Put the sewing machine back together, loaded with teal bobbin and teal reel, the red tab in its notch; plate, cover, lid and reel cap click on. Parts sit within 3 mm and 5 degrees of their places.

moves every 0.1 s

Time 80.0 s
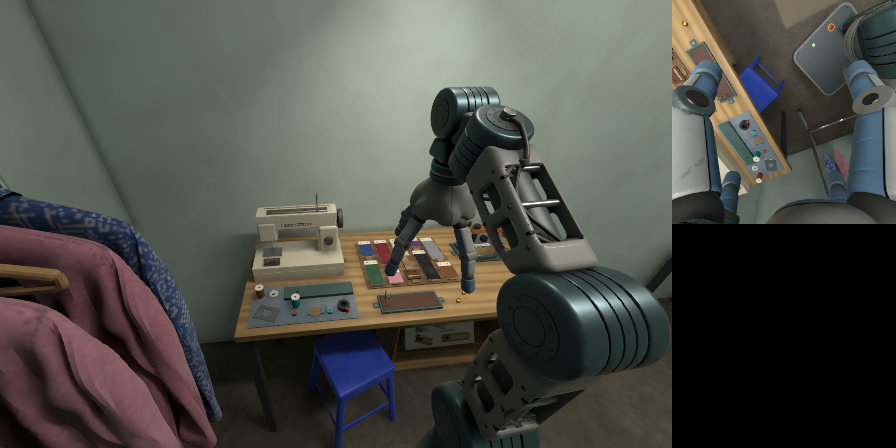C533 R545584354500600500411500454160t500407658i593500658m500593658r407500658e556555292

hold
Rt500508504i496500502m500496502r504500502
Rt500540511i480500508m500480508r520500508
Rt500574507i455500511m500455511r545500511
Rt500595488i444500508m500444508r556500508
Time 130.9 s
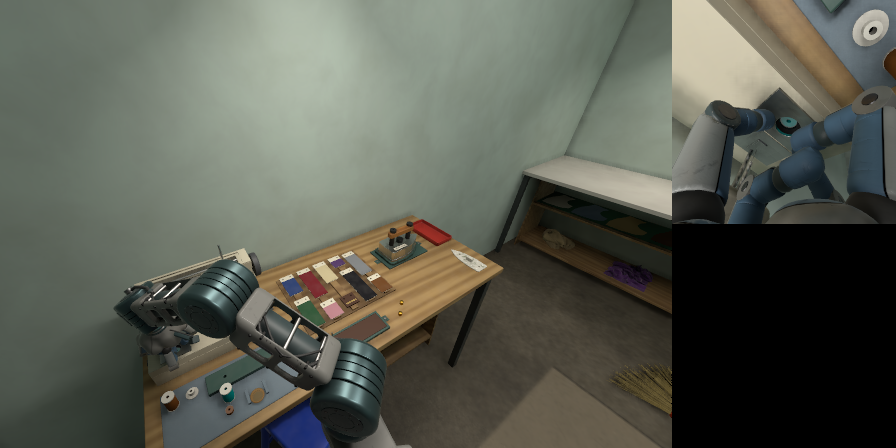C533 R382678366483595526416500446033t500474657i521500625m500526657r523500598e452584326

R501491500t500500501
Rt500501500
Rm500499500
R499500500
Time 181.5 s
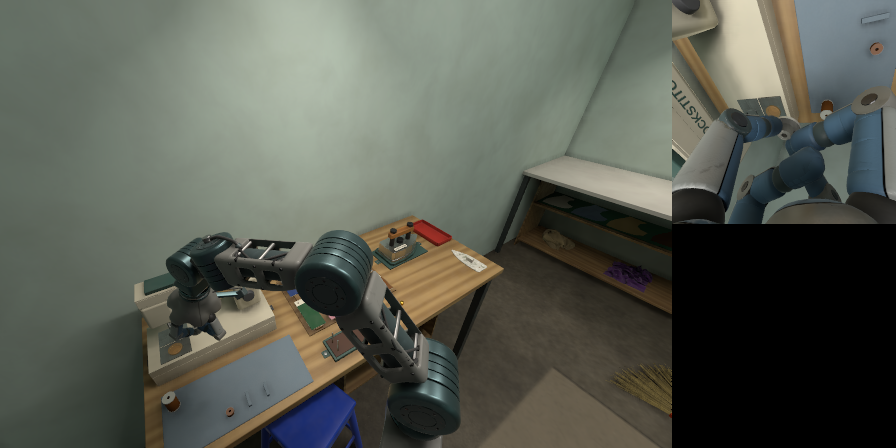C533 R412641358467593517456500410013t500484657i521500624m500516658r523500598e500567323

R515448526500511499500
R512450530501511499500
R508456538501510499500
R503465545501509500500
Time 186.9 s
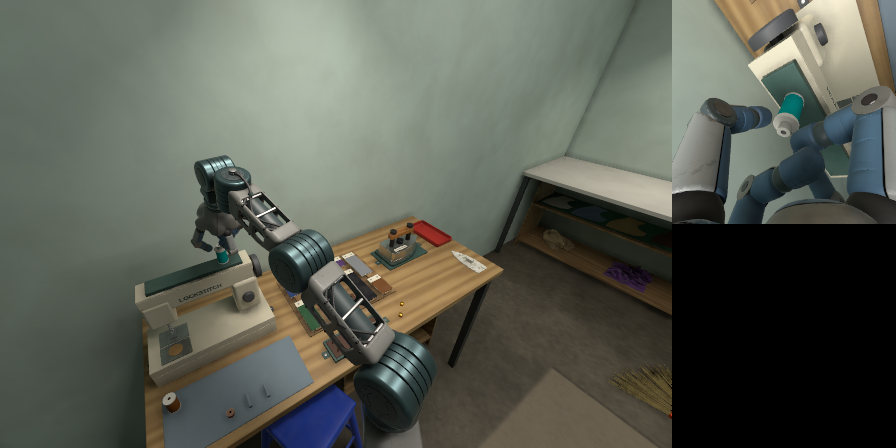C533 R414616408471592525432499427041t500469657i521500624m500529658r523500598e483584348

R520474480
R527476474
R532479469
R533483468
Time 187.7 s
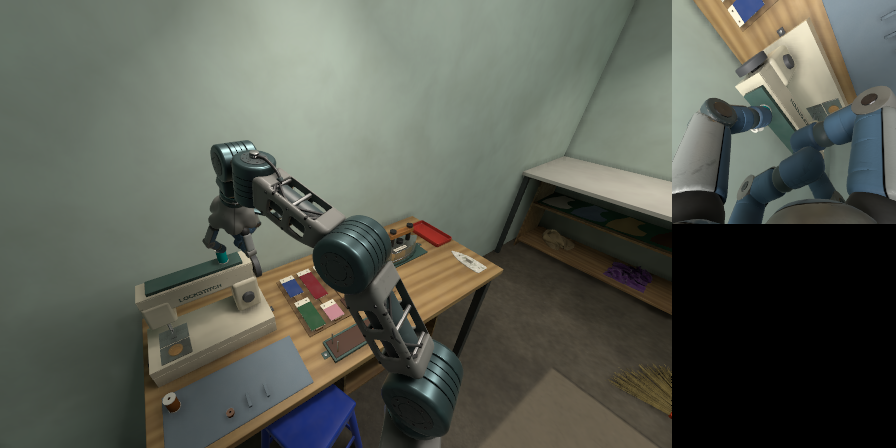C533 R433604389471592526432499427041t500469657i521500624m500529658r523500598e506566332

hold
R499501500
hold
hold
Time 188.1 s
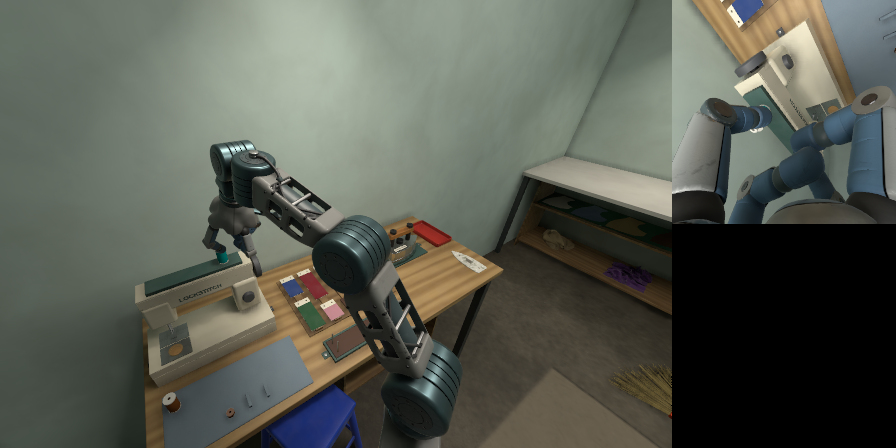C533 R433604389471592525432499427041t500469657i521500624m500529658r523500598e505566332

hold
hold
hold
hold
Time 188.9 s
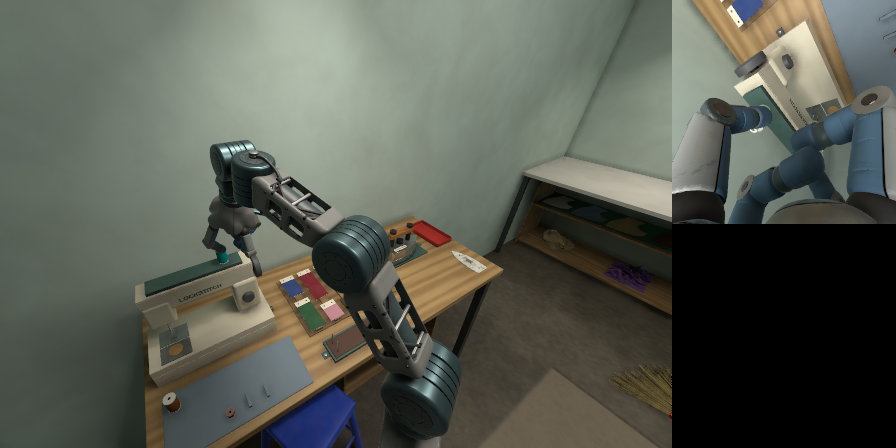C533 R433604389471592525432499427041t500469657i521500624m500529658r523500598e505566332

done
